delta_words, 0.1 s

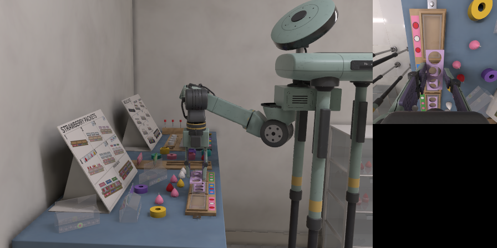R 35 355 1147, 1 100 5, -100 1 6, 38. Base. Camera 447, 0 16 99, 100 -1 0

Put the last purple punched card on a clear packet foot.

R right 2 down 9 near 47 tipaway 0 close 6 B500500500
